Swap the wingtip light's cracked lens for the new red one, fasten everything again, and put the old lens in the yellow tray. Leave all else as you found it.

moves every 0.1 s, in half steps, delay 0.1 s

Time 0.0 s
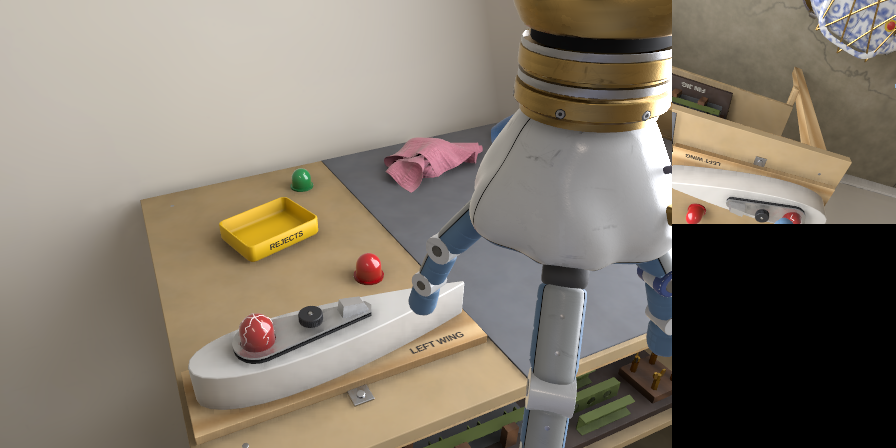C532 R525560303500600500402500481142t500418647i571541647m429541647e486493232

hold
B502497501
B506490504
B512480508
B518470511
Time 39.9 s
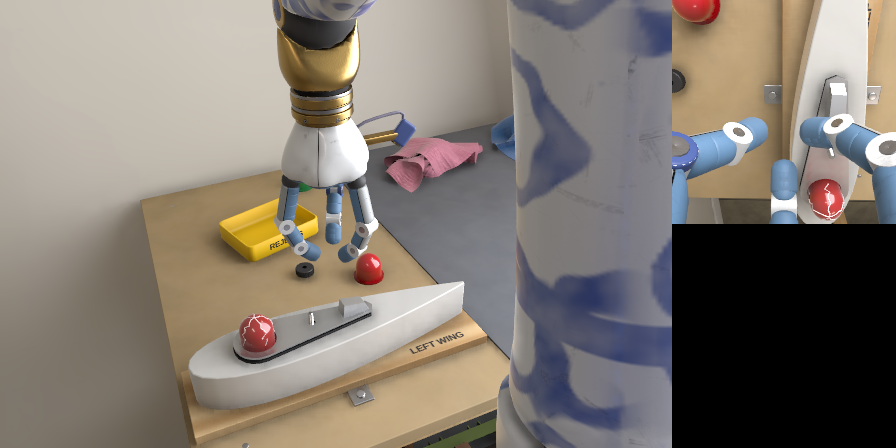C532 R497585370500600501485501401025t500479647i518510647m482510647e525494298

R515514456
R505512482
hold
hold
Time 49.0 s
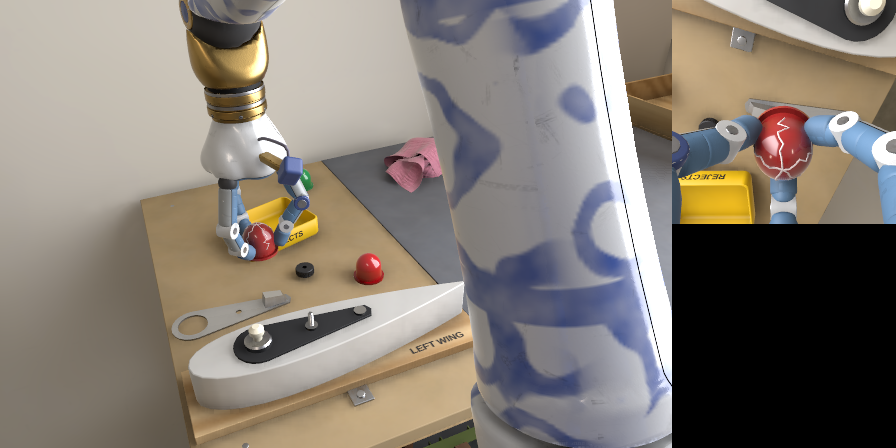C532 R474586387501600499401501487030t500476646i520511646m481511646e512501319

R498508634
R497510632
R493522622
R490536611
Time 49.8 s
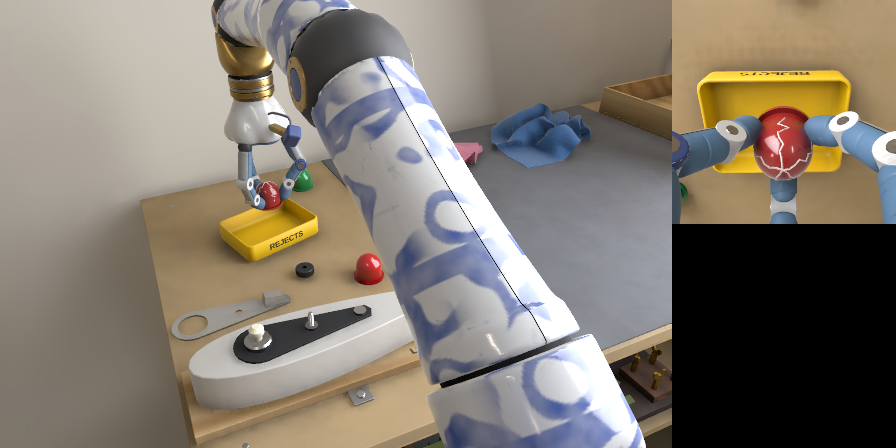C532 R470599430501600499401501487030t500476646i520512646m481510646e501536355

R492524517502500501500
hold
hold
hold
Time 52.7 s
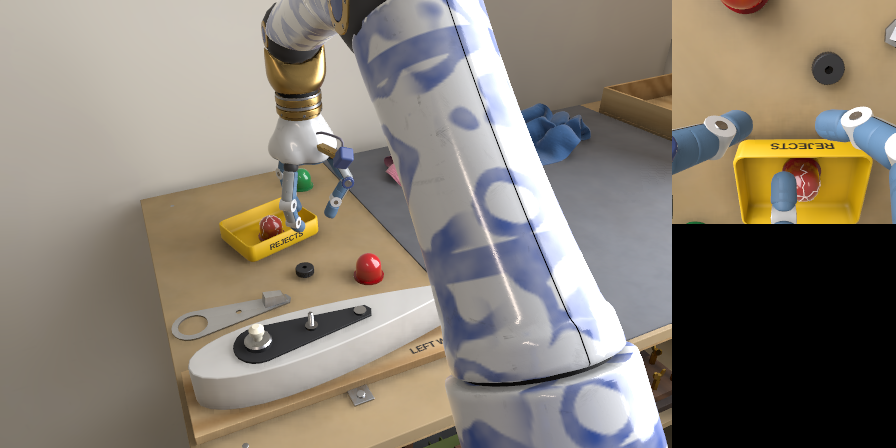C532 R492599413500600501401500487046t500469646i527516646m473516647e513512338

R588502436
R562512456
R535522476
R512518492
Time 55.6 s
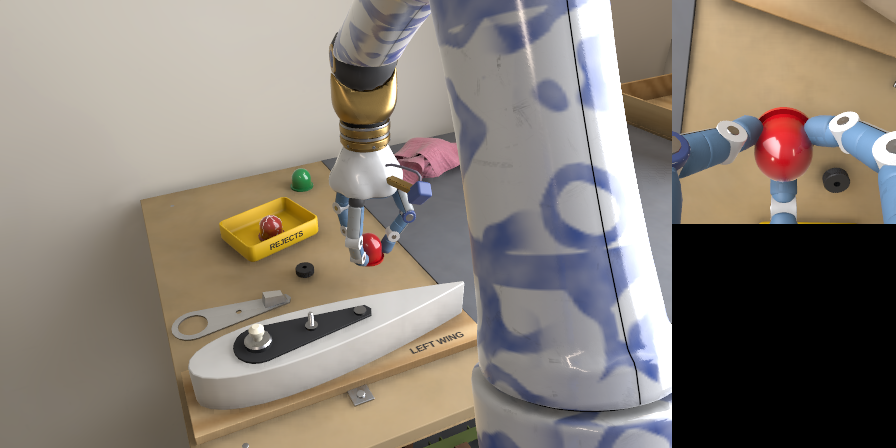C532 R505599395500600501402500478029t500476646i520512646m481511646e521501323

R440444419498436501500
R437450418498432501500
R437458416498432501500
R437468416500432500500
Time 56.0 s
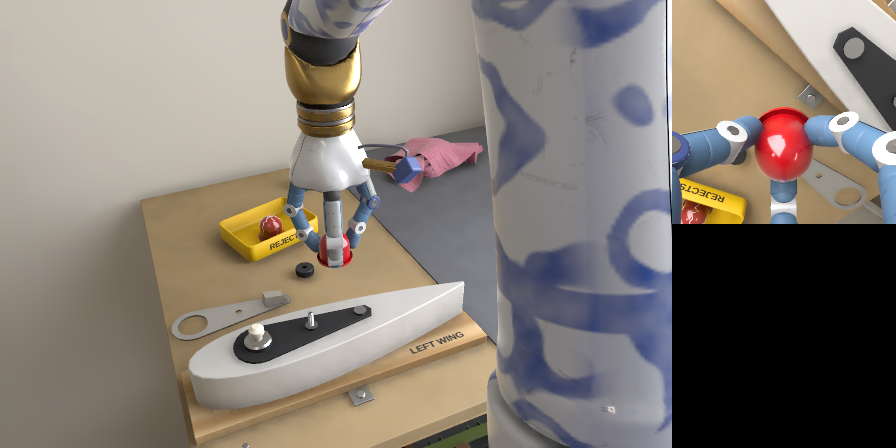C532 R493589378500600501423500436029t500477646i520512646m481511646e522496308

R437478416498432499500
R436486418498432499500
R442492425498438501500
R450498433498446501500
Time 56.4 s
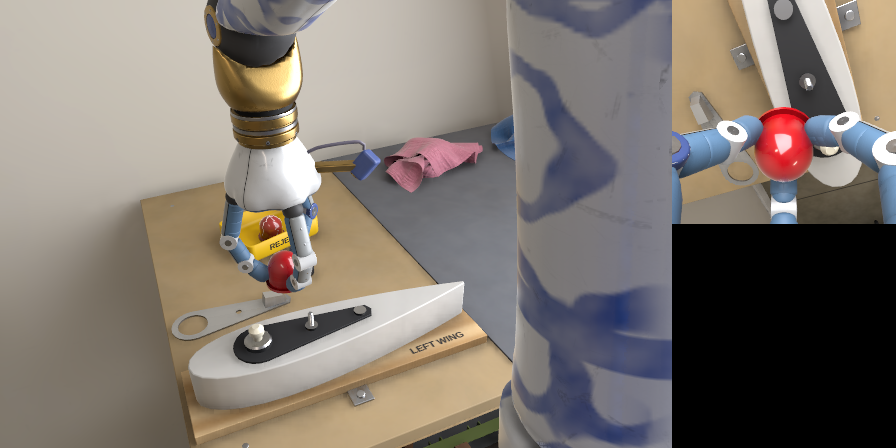C532 R480586361500600501461501408029t500477646i520512646m481511646e523494298

R467510455498464501500
R481520478498482501500
R494516493501494502500
hold
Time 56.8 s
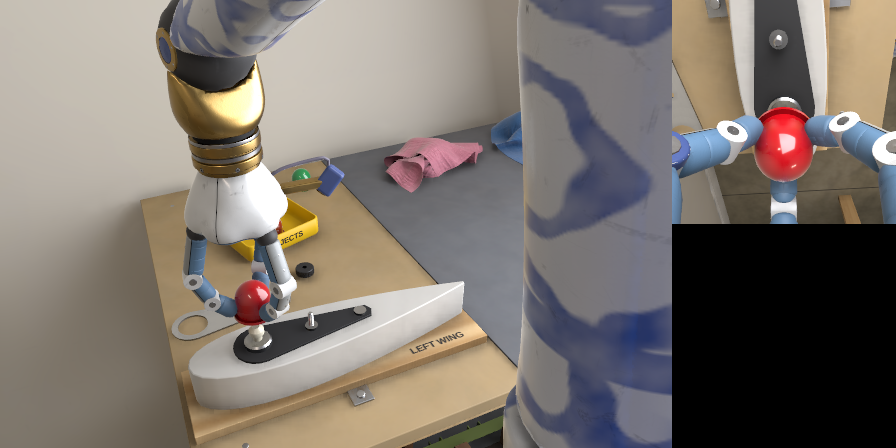C532 R475588355500600500478500402029t500477646i520512646m481511646e522494296

R500500500
hold
hold
hold
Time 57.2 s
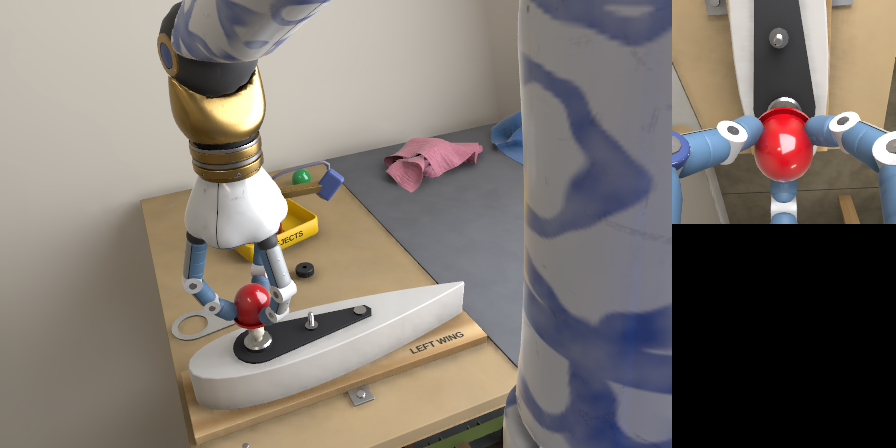C532 R475588355500600501478500402029t500477646i520512646m481511646e523494296

R500512500
R498526501
R498534499
R499534498
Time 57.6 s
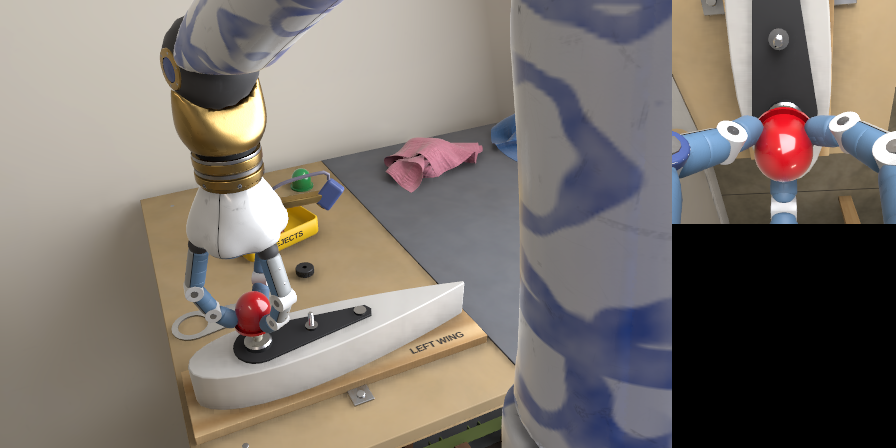C532 R475593355500600500478500402029t500477646i520512646m481511646e522494298

R500528500
R500522500
R500518500
R500512500
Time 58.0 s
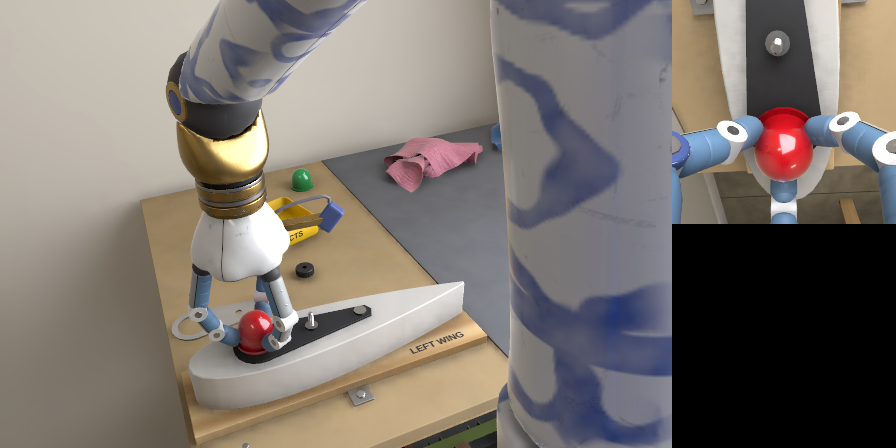C532 R475598354500600500478500402029t500477646i520512646m481511646e521494301

R500506500
hold
R500504500
hold
Rt500508497i491495496m509494496
R500502500t500503499i497498499m503498499
Rt500499500i501500500m499500500
Rt500499500i501501500m499501500
R500500500t500498500i501501500m499501500
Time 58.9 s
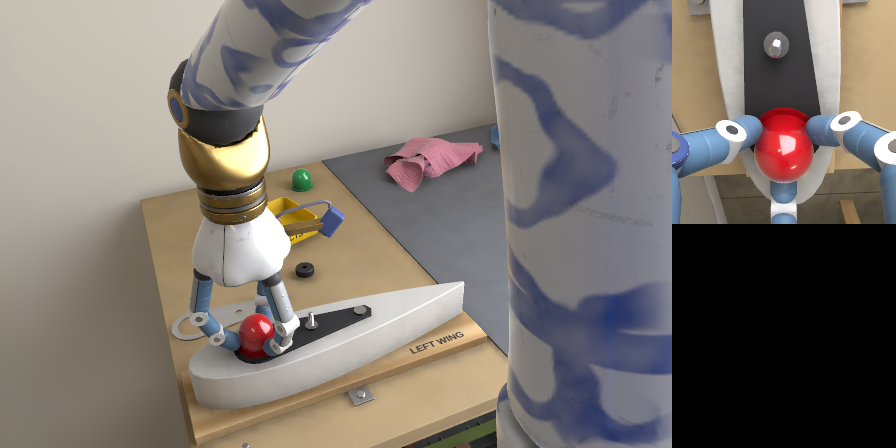C532 R475599354500600501478501402033t500475646i521512646m479512646e520494301

Rt500498500i502501500m498501500
R500492500t500495500i504502500m495503500
R500474500i504502500m495503500
R500454506
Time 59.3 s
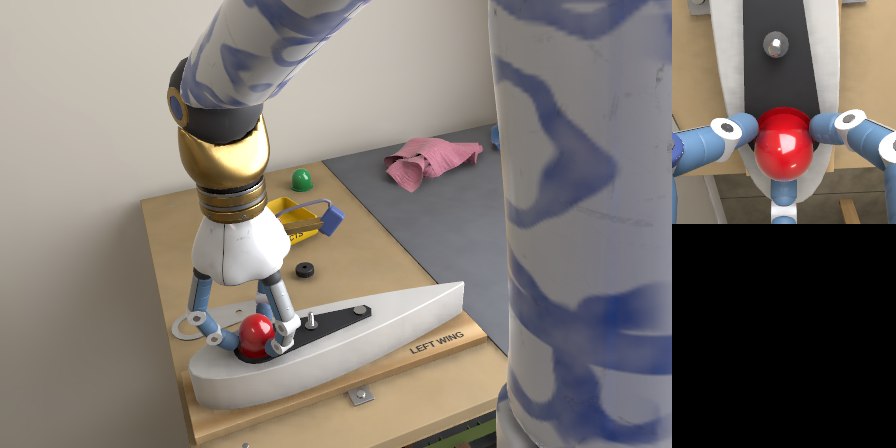C532 R475596355499600501478501402041t500471646i525514646m476514646e521494300

R500442535498498501500
R497440571498496499500t500502501i499499501m502499501
R496462603499494498500t500504500i497498500m504498500
R494490618500492500500t500504500i497498500
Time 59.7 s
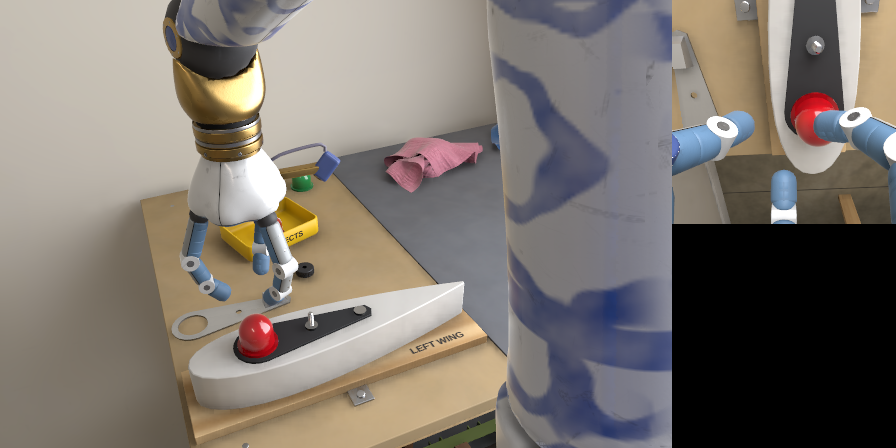C532 R474585367500600500480500402041t500472647i525514646m475514647e520495306

R493520616500492500500t500505500i496498500m505497500
R495542601502494499500t500504500i496498500
R497564569502496499500t500501500i499499500m501500500
R499576540t500503499i495497499m505497498
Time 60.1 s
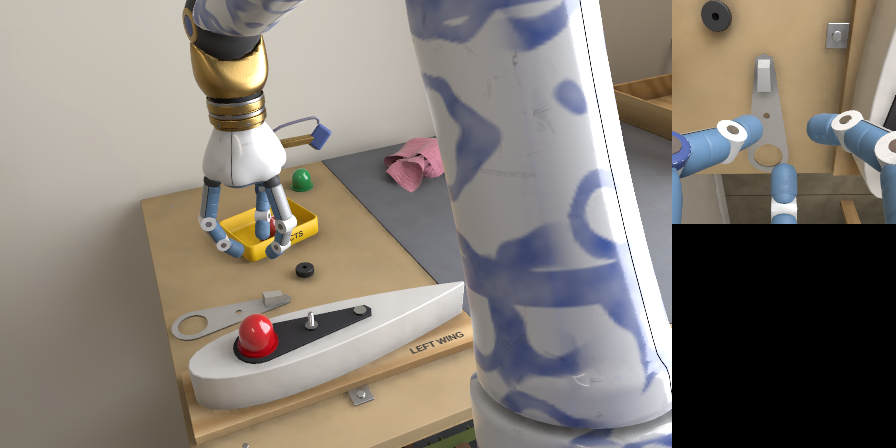C532 R473593387500600499485499401031t500476646i521512646m480512647e514503324

R500568515t500501500i499499500m501500500
R501550504t500503500i497498499m504498499
R502528499t500506498i493496497m508495497
Rt500500501i500500501m499500501
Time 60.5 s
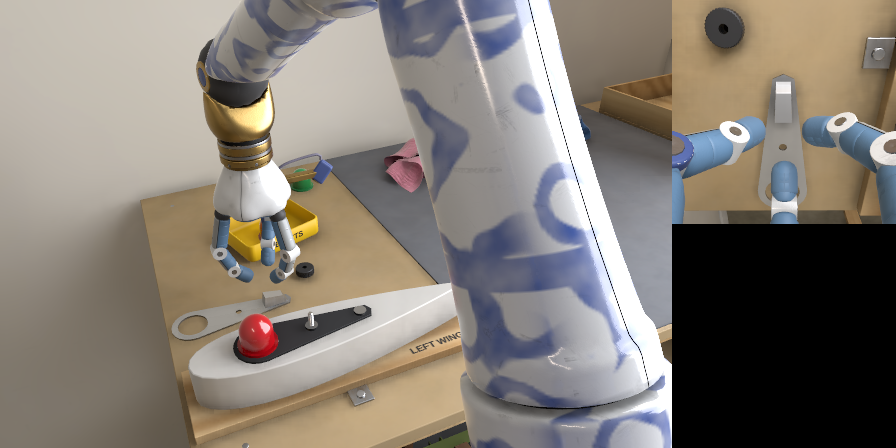C532 R473604389500600500485500401023t500480646i518510645m484510645e513506328

Rt500498501m497502501
hold
R500502500
R500516500i501501500
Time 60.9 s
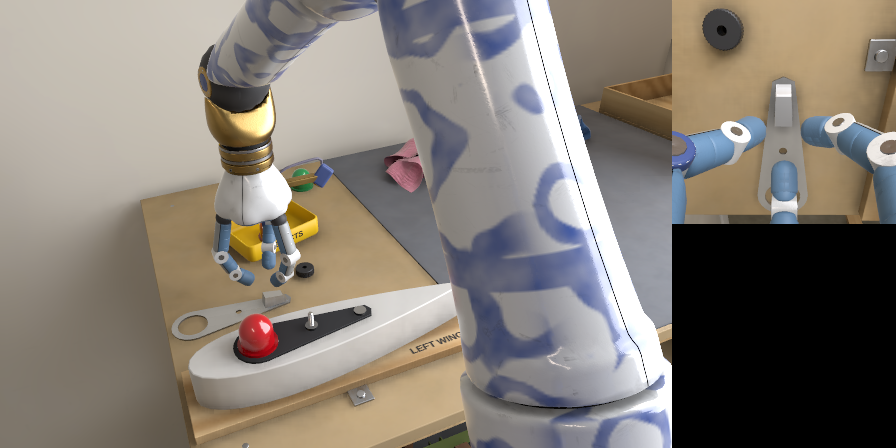C532 R473604389500600500485500401027t500478647i519511647m481511646e513506328

R500530500
R500534500500502500500
R500530500t500503500i497498500m502498500
R500526500t500505500i496497500m504497500
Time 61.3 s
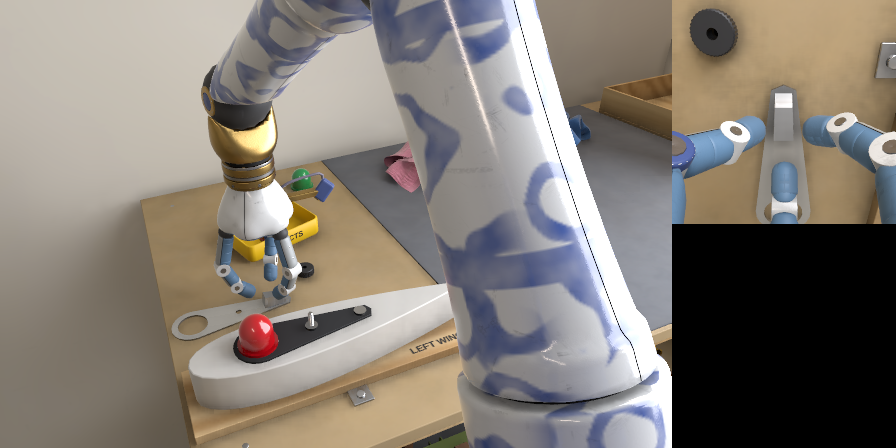C532 R473610389500600500484500401028t500478647i519511647m481511647e512507331

R500522500t500505500i495497500
R500512500t500505500i495497500m504498500
Rt500505500i495498500m504498500
Rt500505500i495497500m504498500
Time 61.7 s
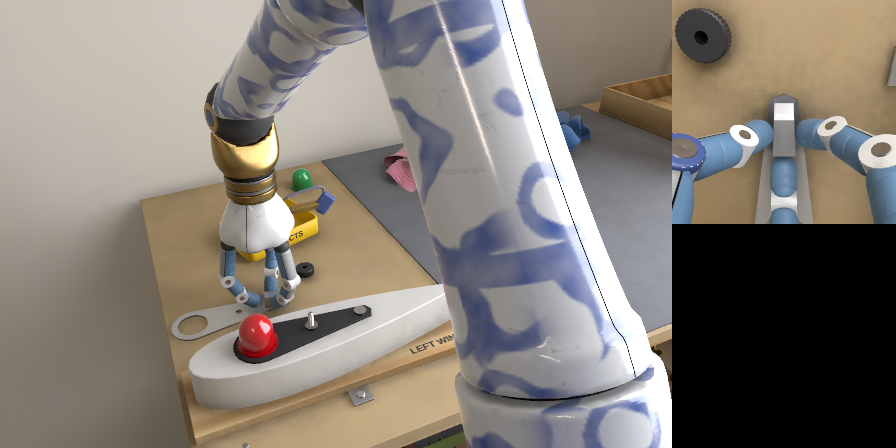C532 R473613389500600500484500401016t500484647i514508647m486508647e511508332

Rt500500499i499500500m504497500
Rt500499499m505497500
Rm505497500
Rt500504499i494496497m503499498
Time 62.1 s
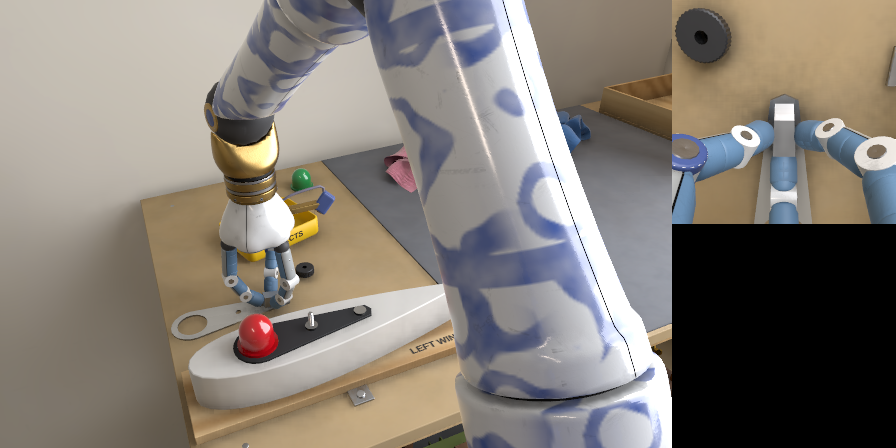C532 R473613389500600500484500401013t500484647i513508648m490506647e511508332

Rt500509497i488492494m507496495
R500496500t500511495i486491492m509495493
R500480500
R500458500t500510495i488491493
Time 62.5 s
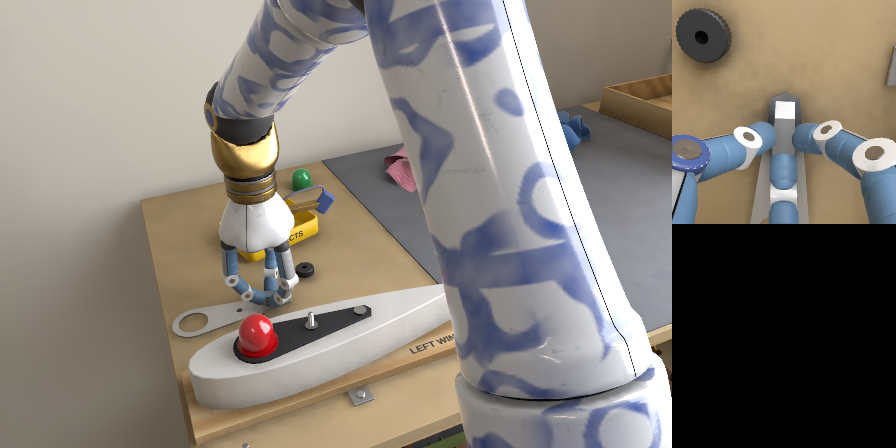C532 R473612389500600500484500401009t500486646i511508647m491505645e512508331

R500428500i488490493
R502404499m509495495
R510392491t500511495i487488492m510495494
R523398479t500512494i486487490m512494493
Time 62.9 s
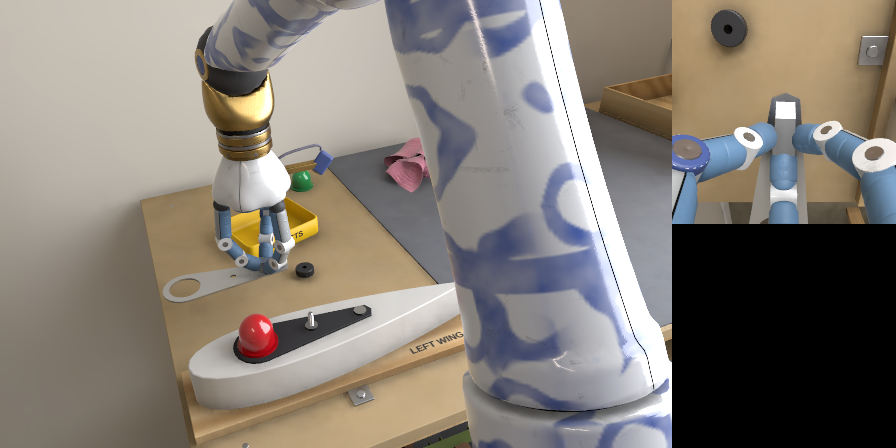C532 R474594389500600500484500401008t500486646i511508647m491505645e515503324

R546428456t500513494i485487489m513493492
R567460434
R580484422m512494493
R581496419498498501500i485486490
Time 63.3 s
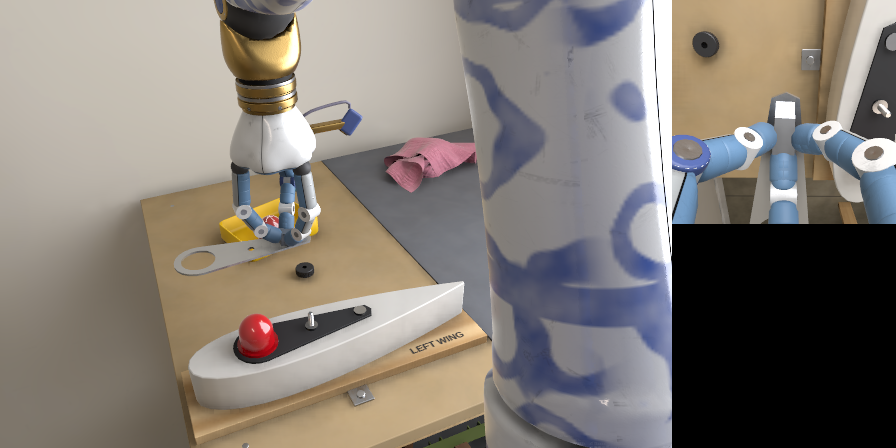C532 R486583377500600501484501401008t500486646i511508647m492504645e522496308

R573504428
R560506440
R537514463
R518522483
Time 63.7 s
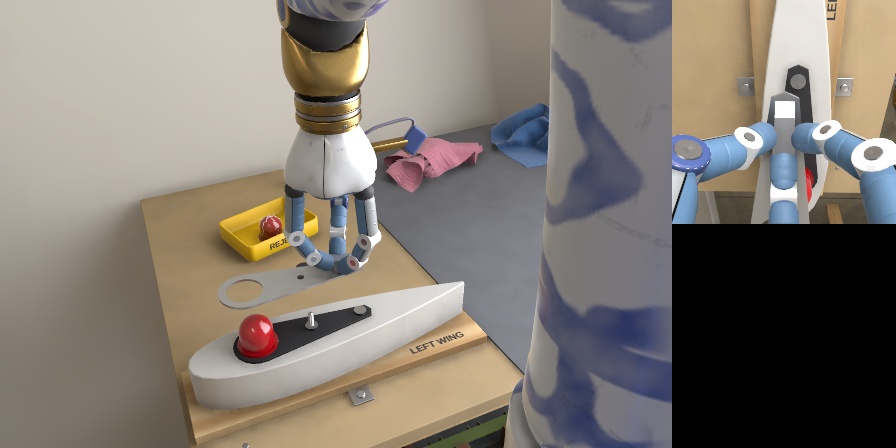C532 R498585364499600500485500401008t500486646i511507647m492505645e526493294

R507518496
Rt500513493i486485489
hold
hold
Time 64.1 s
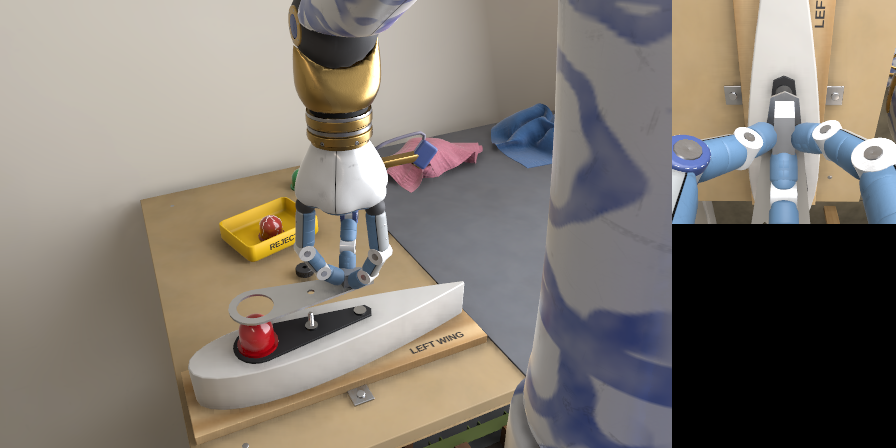C532 R499587364500600500485500401008t500486646i511507647m492504645e526493294

R498510499500498500500
R495522497500496500500
R496528499500496500500
R498526501
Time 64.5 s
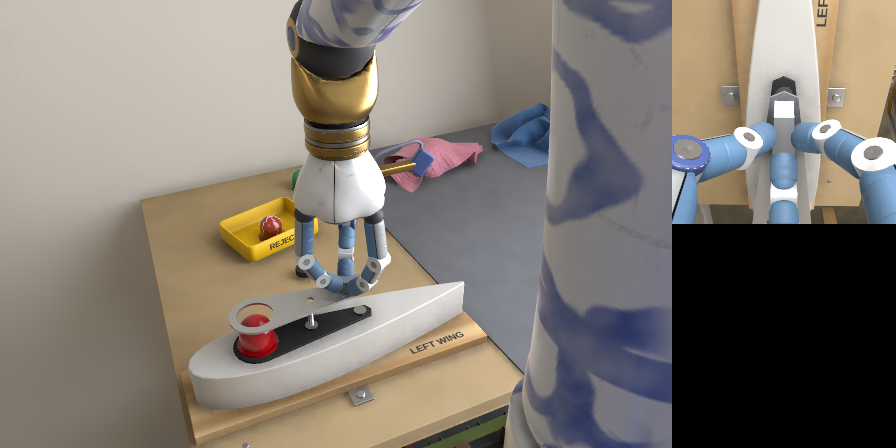C532 R499591364500600500487500401008t500486646i511507647m492504645e526493296

R500524500m510494494
R500526500
R500524500
R500520500
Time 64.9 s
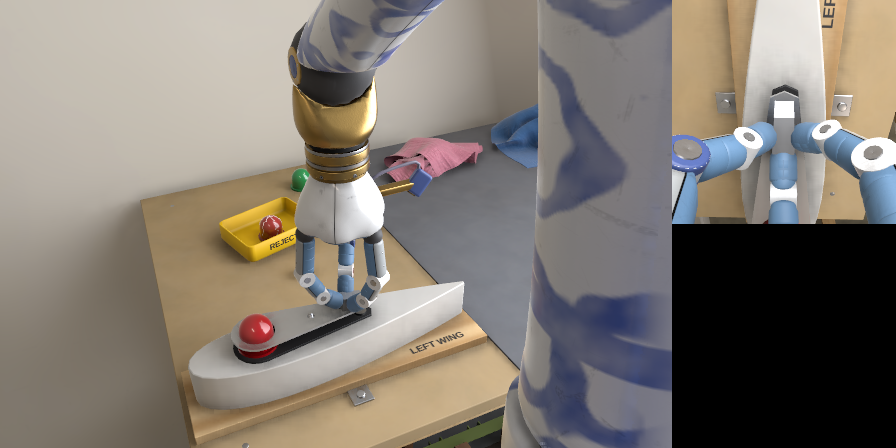C532 R499596364500600500487499401008t500486646i511507647m492504645e525494298

R500510500
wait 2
Rt500510495i488490492m508496496
R500500500t500503499i496496498m503499499
Rt500499500i501500500m499500500
Rt500499500i501500500m499501500
R502500499t500498500i501500500m498501500
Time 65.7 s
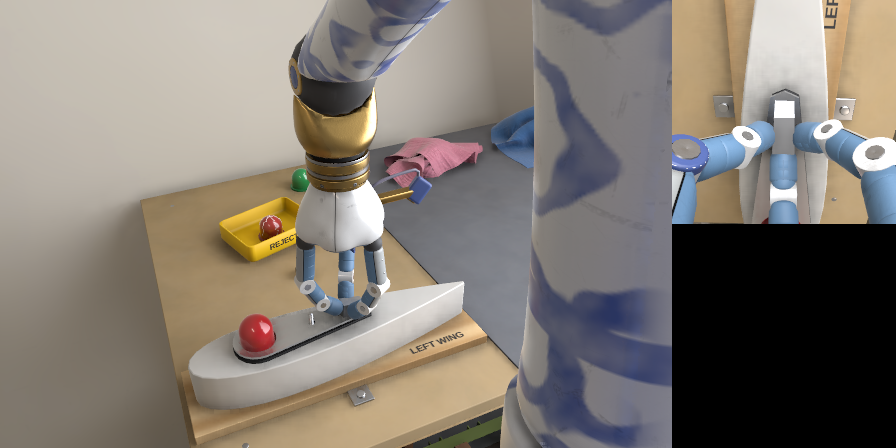C532 R499597364500600500487500401012t500484647i513508647m490505646e525494299

R502494499t500498500i502501500m498501500
R500476500t500494500i506503500m493504500
R497456505t500498499i503501499m496502500
R488446532t500494500i506503500m492505501
R479450566500502500500t500495500i506503500m492505501
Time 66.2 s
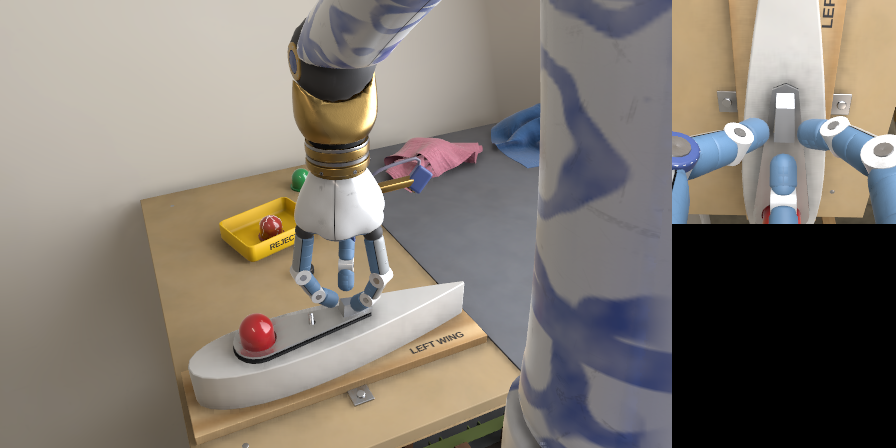C532 R498591364500600500487500401021t500480646i516510647m486508646e526493297

R469470596
R463490612500502500500
R461502619500504500500
R462510615502504499500e467544603
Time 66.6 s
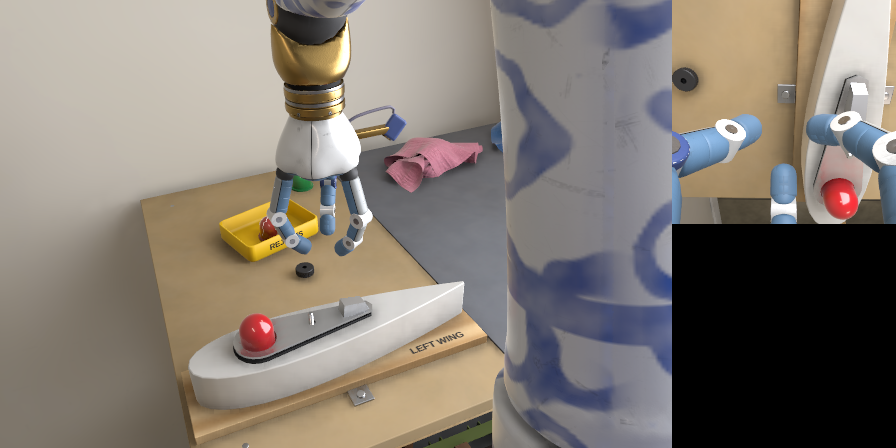C532 R491585385500600499486499401034t500475646i522513647m478512647e521499317

R467528598
R474552578
R485572550502502501500
R492580525
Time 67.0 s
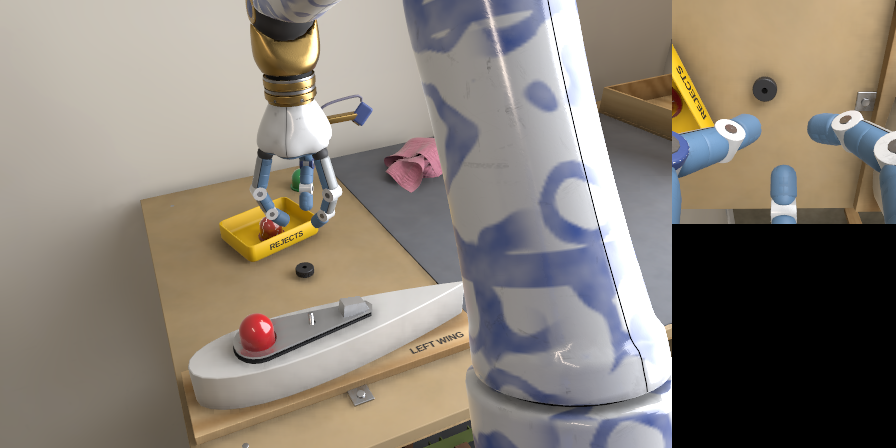C532 R485593403500600499484499401034t500475647i522513647m478512647e516508333

R498568507
R499550502
R500526500
hold
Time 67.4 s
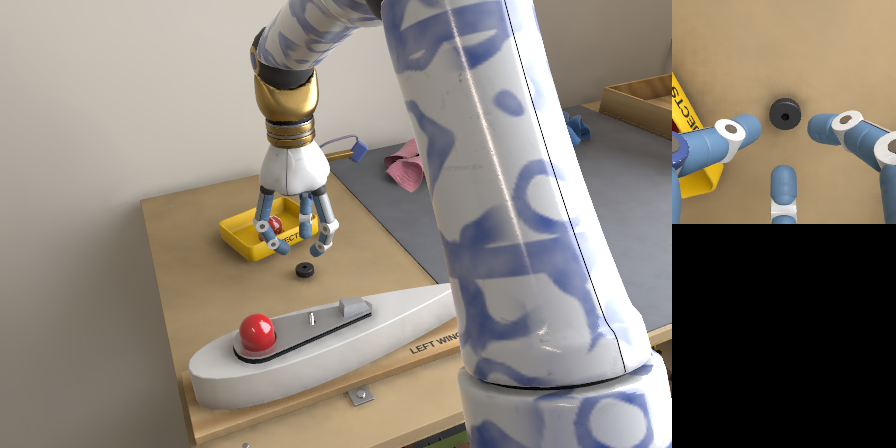C532 R484605405500600500484500401034t500475647i522513647m478512647e515511337

hold
hold
R500500500
R500508500
R500522500
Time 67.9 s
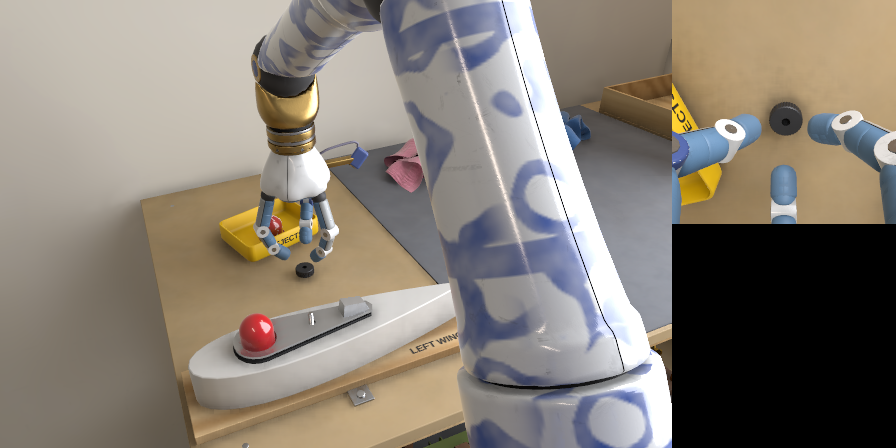C532 R484606405500600500484500401034t500475647i522513647m478512647e515511337

R499530498
R501532498
R502528499t500505500i495497500m505498500
R500522500
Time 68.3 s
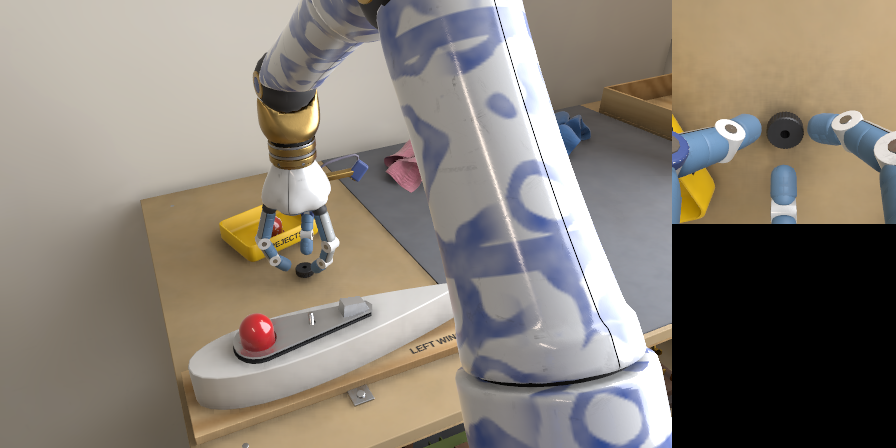C532 R485612405500600500484500401034t500475647i522513647m478512647e514513339

R500514500t500505500i495497500m505498500
Rt500505500i495497500m505497500
R500502500t500505500i495497500m504497500
Rt500501500i498499499m501499499
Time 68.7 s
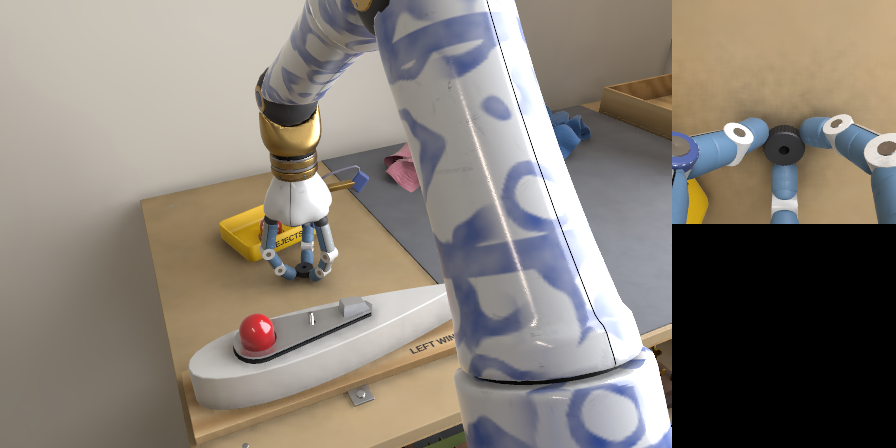C532 R485614405500600500484500401022t500481647i517510647m483510647e514513340

Rt500505497i492495495m507495496
Rt500510494i485491491m514492491
Rt500514493i482489489m518490490
Ri483490490
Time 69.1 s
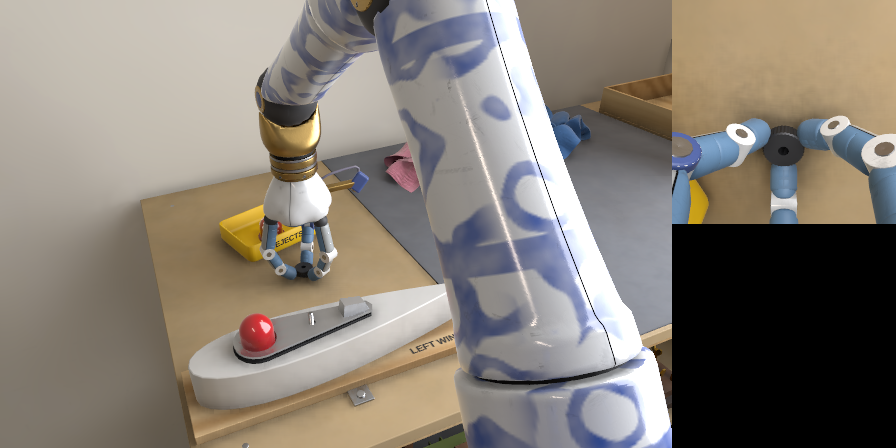C532 R484615405500600500484500401020t500482646i515509646m484509646e514513340

hold
R502488499
R502466499
R500436500
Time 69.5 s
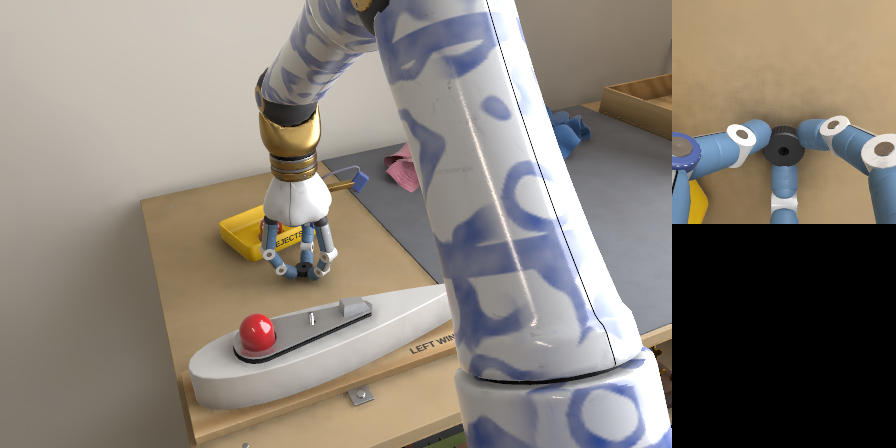C532 R485613405500600500484500401019t500482646i515509646m485509646e514512339

R498406501
R501390487500496500500
R504394462500492500500
R508420431499486498500
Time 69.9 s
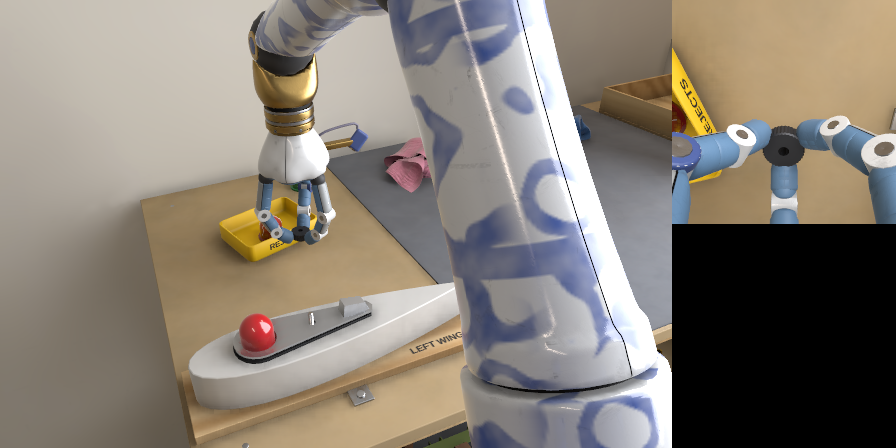C532 R485594403500600501485501401019t500482646i515509646m485509646e517506330

R512456401498478499500
R513486382498474499500
R512498374498472501500
R512500378498472501500
